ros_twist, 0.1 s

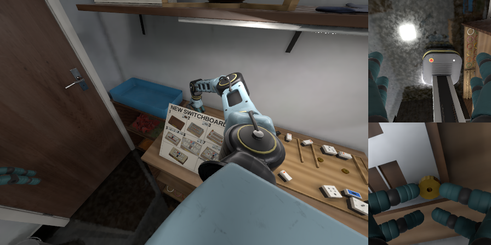R 417 -647 42, 0 -4 -100, 99 -13 0, 19, tips 18 -18 108, 19 18 109, -19 10 111, -19 -14 107. L 523 142 271, 0 0 -100, 0 -100 0, 112, tips 19 66 131, 19 -66 131, -19 -66 131, -19 66 131. Base. Head -54 46. Camera 101 -68 626, 40 -57 -72, -81 -58 0

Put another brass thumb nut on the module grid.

right_twist: {linear: {x: 0.017, y: 0.005, z: 0.003}, angular: {x: 0.01, y: 0.01, z: 1.04}}
right_gripper: {position: 0.023}
right_thumb: {thumb_x: 0.000, thumb_y: -0.021, thumb_z: 0.000}
right_index: {index_x: 0.000, index_y: 0.028, index_z: 0.001}
right_middle: {middle_x: 0.000, middle_y: 0.020, middle_z: 0.000}
right_ring: {ring_x: 0.000, ring_y: -0.025, ring_z: -0.001}
left_twist: {linear: {x: 0.000, y: 0.000, z: 0.000}, angular: {x: 0.00, y: 0.00, z: 0.00}}
left_gripper: {position: 0.112}
left_thumb: {thumb_x: 0.000, thumb_y: 0.000, thumb_z: 0.000}
left_index: {index_x: 0.000, index_y: 0.000, index_z: 0.000}
left_middle: {middle_x: 0.000, middle_y: 0.000, middle_z: 0.000}
left_ring: {ring_x: 0.000, ring_y: 0.000, ring_z: 0.000}
cmd_vel: {linear: {x: 0.000, y: 0.000}, angular: {z: 0.00}}
head: {pan: 0.00, tilt: 0.00}
